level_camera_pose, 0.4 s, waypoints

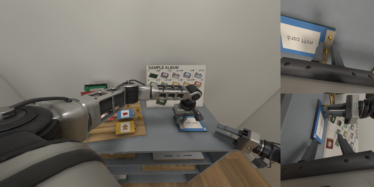R 403 439 268, -69 21 70, -28 -96 1, 56. L 236 464 342, 0 100 0, -100 0 -1, 21. Base. Camera 504, 0 60 80, 100 0 0
R601610317431521570472404501056 L559616335500600500400500499021 B500500500

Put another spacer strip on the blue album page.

L559616335500600500400500499018
